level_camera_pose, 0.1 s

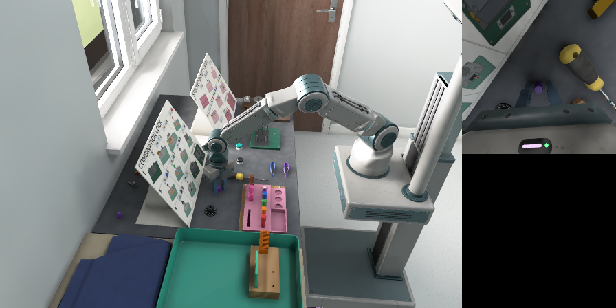R -47 990 1061, -1 100 0, 77 1 64, 30. Base. Camera 1005, 0 61 79, 100 0 0
R488747515499600500577501564030 B500500500

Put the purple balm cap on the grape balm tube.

R488747515500600500577500564000
